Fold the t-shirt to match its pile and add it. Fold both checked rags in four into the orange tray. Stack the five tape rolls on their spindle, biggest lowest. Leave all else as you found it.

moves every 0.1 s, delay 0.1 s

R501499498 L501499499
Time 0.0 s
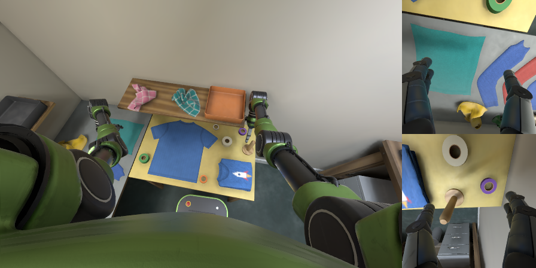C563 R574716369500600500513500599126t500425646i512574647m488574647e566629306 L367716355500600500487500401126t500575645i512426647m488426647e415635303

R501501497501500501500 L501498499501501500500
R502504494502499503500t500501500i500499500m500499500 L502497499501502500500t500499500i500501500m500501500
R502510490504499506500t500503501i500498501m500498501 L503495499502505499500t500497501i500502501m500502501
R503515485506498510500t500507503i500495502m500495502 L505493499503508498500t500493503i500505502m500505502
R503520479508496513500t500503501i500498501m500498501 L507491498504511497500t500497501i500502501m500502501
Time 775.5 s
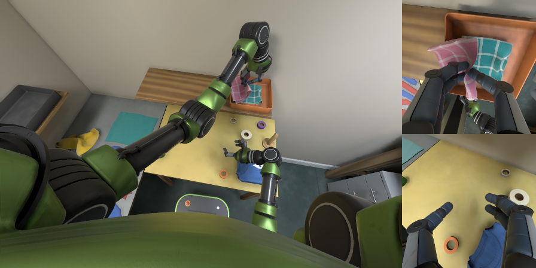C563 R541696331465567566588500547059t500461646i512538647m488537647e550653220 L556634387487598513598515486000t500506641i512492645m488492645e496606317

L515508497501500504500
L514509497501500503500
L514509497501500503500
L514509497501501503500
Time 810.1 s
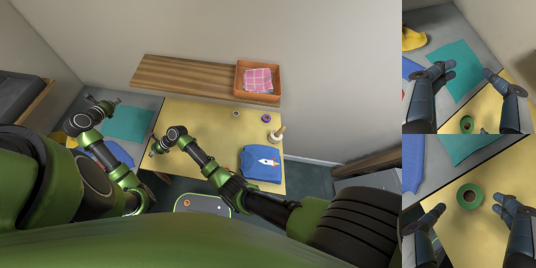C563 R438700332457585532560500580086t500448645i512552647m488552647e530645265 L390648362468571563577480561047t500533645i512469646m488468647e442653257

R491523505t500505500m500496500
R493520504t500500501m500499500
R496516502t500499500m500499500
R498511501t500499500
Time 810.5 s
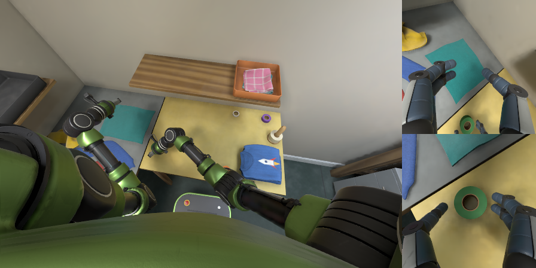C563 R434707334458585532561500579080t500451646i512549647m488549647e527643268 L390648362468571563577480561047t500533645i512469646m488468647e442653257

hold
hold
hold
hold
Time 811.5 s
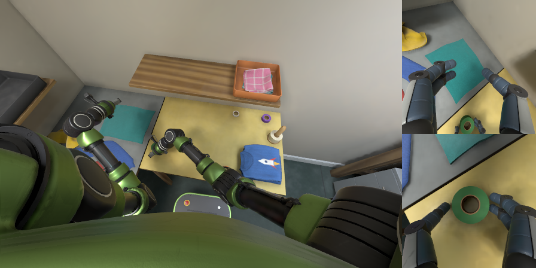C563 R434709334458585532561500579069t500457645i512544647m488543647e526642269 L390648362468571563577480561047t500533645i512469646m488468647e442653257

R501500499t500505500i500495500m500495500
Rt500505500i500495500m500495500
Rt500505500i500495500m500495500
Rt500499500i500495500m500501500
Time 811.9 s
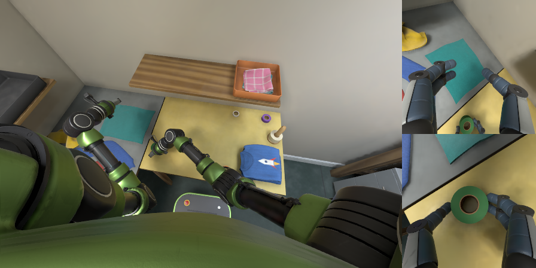C563 R434709334458585532561500579060t500461646i512538647m488539647e526642269 L390648362468571563577480561047t500533645i512469646m488468647e442653257

Rt500504500i500497500m500497500
Rt500510498i500493499m500492499
Rt500517497i500490498m500488498
Ri500488498m500487498
Rt500517497i500487498m500486498
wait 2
R501493499
R502486499
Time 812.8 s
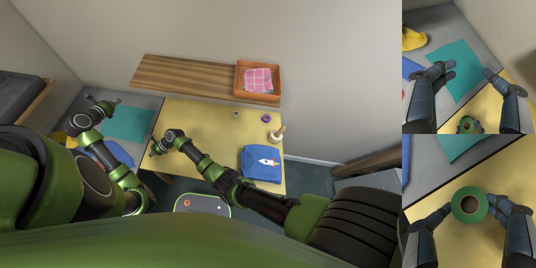C563 R434709334458585532561500579057t500463645i512538647m488538646e526642269 L390648362468571563577480561047t500533645i512469646m488468647e442653257

R504475499
R508467498
R518461498500503500500
R530459499500507500500
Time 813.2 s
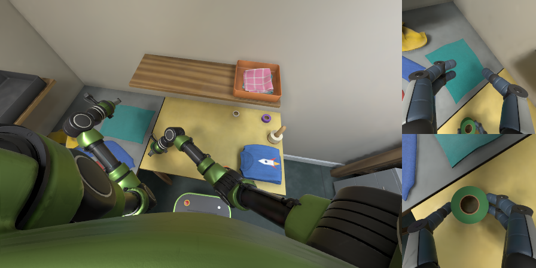C563 R437703339458585533562500579057t500463645i512538647m488538646e531646271 L392649368469571563578480560047t500533645i512469646m488468647e444654262

R542463499500510500500
R549467500500510500500
R554471500500510500500
R556474500500509500500
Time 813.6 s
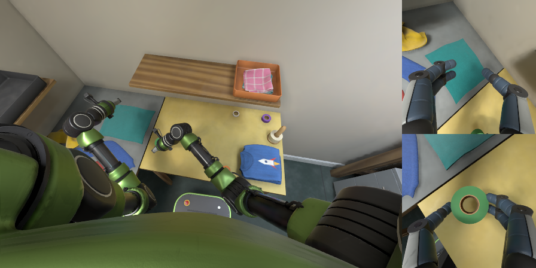C563 R448690334461585536569500573057t500463645i512538647m488538646e539649259 L390648362468571563577480560047t500533645i512469646m488468647e442653257

R557478500500511500500
R558480501501513500500
R558483500500515500500
R559484500500515500500
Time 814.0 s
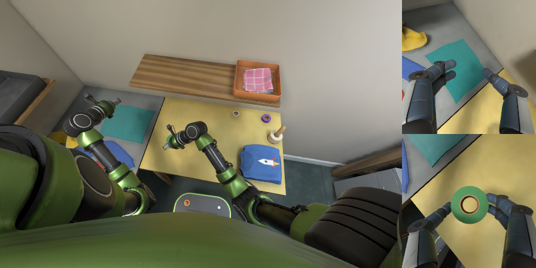C563 R469682335466584542578501562057t500463645i512538647m488538646e547652251 L390648362468571563577480561047t500533645i512469646m488468647e442653257

R559486500500514500500
R560487500500513499500
R560488500500513499500
R560489500500513499500
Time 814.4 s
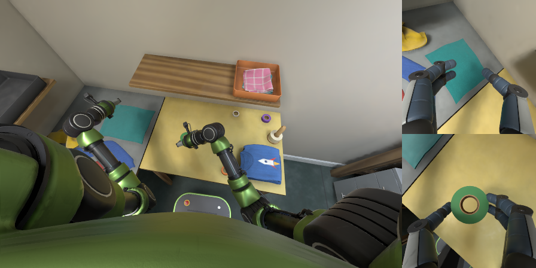C563 R488678335473585546587501549057t500463645i512538647m488538646e554653243 L390648362468571563577480561047t500533645i512469646m488468647e442653257

R560490500500512500500
R560490500501512500500
R560491500501512500500
R561492500500513499500
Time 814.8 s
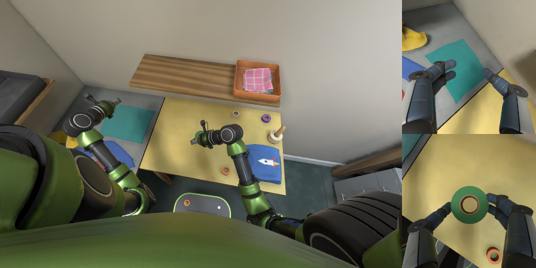C563 R507675336479584549593501537057t500463645i512538647m488538646e557653235 L390648362468571563577480560047t500533645i512469646m488468647e442653257

R561492501500514499500
R560493501500514499500
R560493501500514499500
R560494501500513499500
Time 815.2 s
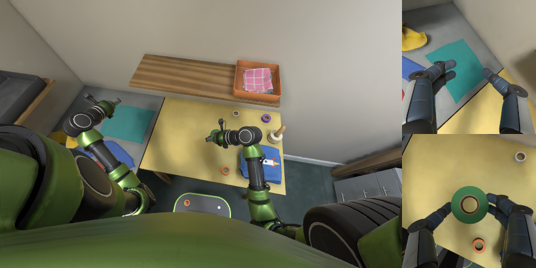C563 R527673336487585552597501523057t500463645i512538647m488538646e556653230 L390648362468571563577480561047t500533645i512469646m488468647e442653257

R561494501500513500500
R561495501500513500500
R561495502500513499500
R560495502500514499500
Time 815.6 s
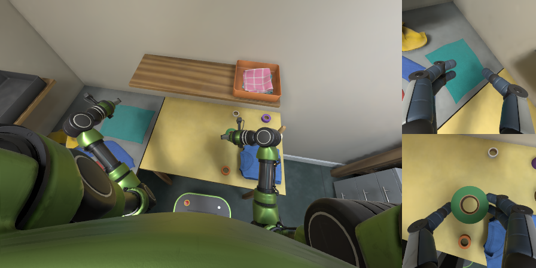C563 R544671337493585553599501511057t500463645i512538647m488538646e555653228 L390648362468571563577480561047t500533645i512469646m488468647e442653257

R560495503500514499500
R560495503500515499500
R561496504500516499500
R561496506500516499500
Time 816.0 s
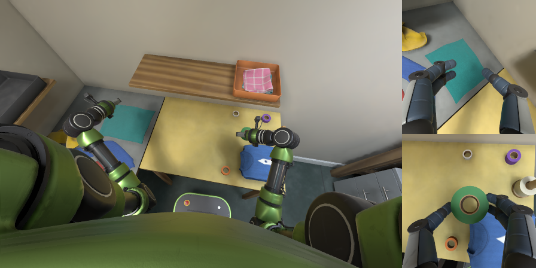C563 R563670338502585553600501496057t500463645i512538647m488538646e554653231 L390648362468571563577480561047t500533645i512469646m488468647e442653257

R560497508500515500500
R560497509500513500500
R559498511500512500500
R559498513500511499500
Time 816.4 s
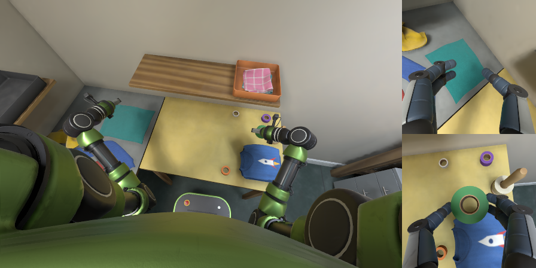C563 R583669341510585552598501480057t500463645i512538647m488538646e557653238 L390648362468571563577480561047t500533645i512469646m488468647e442653257

R558498516500511499500
R557499518500509499500
R552501518
R544503517
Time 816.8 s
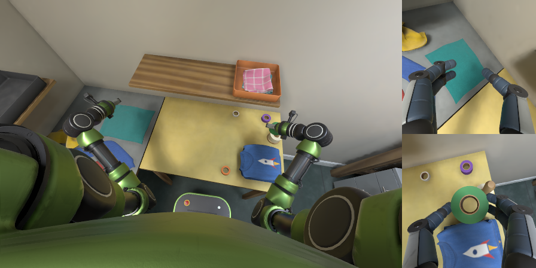C563 R601669346516585551595501469057t500463645i512538647m488538646e564652248 L390648362468571563577480561047t500533645i512469646m488468647e442653257

R533504514
R523503511500501500500
R513502507
hold
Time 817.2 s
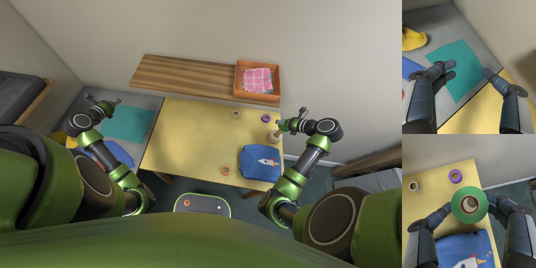C563 R614672355517585550594501467057t500463645i512538647m488538646e570652258 L392649368469571563578480560047t500533645i512469646m488468647e443654263

hold
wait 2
R500500499
R499503498
R499505498
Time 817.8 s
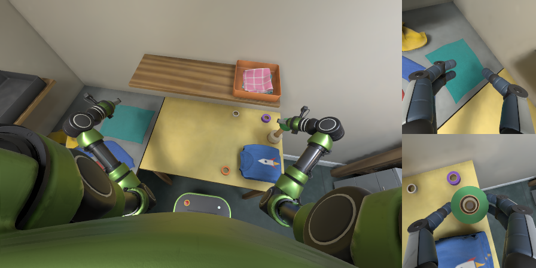C563 R613671352517585550594501467057t500463645i512538647m488538646e569651254 L390648362468571563577480561047t500533645i512469646m488468647e442653257

R499506498
R499506499
R500507499
R500507499
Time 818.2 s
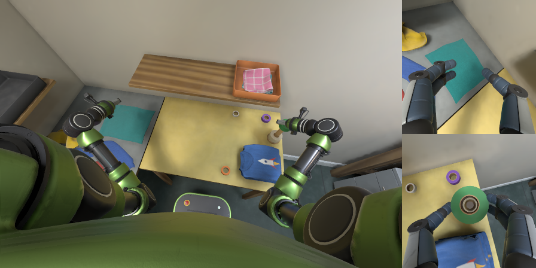C563 R615674356517585550594501467057t500463645i512538647m488538646e570652258 L392649368469571563578480560047t500533645i512469646m488468647e443654263

R500507499
R500506499
R500506499
R500506499
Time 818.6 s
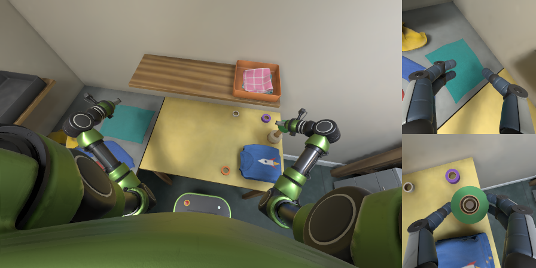C563 R615677356517585550594501467057t500463645i512538647m488538646e570652257 L392649368469571563578480560047t500533645i512469646m488468647e443654263

R500507499
R500507499
R500507499
R500506499
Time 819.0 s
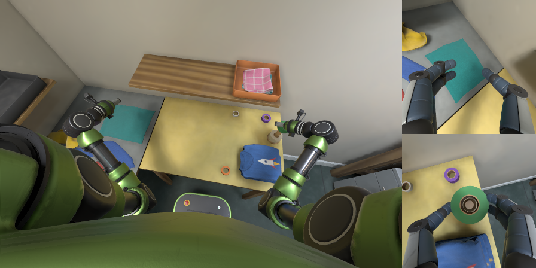C563 R613678351517585550595501467057t500463645i512538647m488538646e568651252 L390648362468571563577480561047t500533645i512469646m488468647e442653257

R500506499
R500506499
R500507499
R499507499
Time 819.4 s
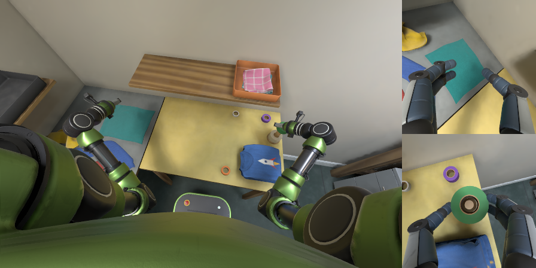C563 R613680351517585550594501467057t500463645i512538647m488538646e568651252 L390648362468571563577480561047t500533645i512469646m488468647e442653257

R499507499
R499507499
R500507499
R500507500
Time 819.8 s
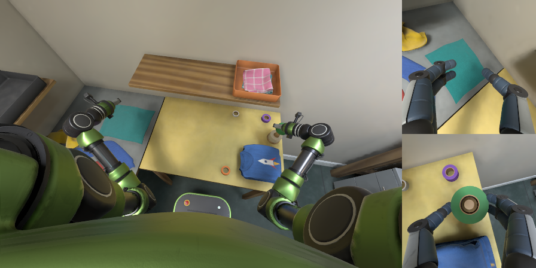C563 R615684356517585550594501467057t500463645i512538647m488538646e568653256 L392649368469571563578480560047t500533645i512469646m488468647e443654263

R500506500
R500506499
R500506499
R500507499
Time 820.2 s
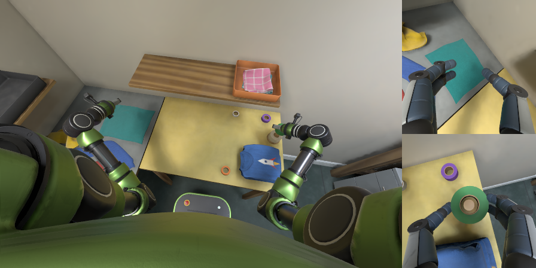C563 R613685352517585550595501467057t500463645i512538647m488538646e567651251 L390648362468571563577480561047t500533645i512469646m488468647e442653257

R500507499
R500507499
R500506499
R500506499
